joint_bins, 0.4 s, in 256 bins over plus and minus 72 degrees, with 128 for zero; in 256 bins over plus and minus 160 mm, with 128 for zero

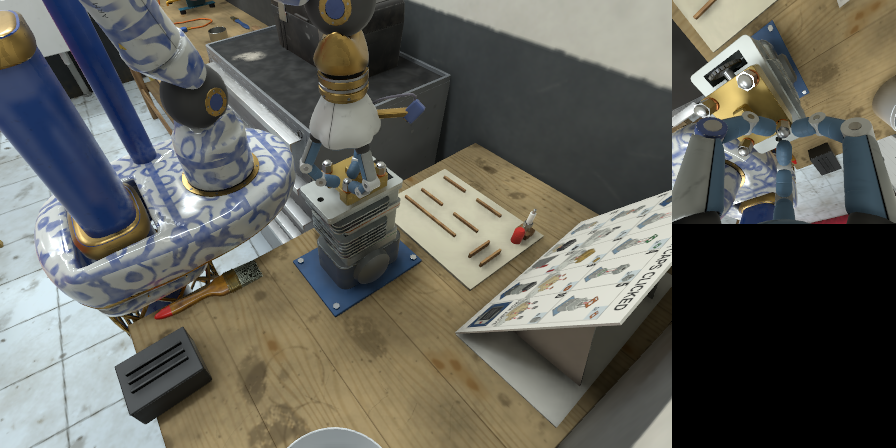R joints 156 23 100 124 -25 62 108, 175 -299 258, 1 1 -100, -87 -49 -1, 20, tips 0 -18 133, 15 9 132, -16 9 132. Torso joints 577. Base. Camera -60 -644 622, 35 58 -73, 83 -56 -4

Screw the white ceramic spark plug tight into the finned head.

134 131 139 121 128 140 129 35 128 128 128 128 128 128 128 128 128 128 128 128 128
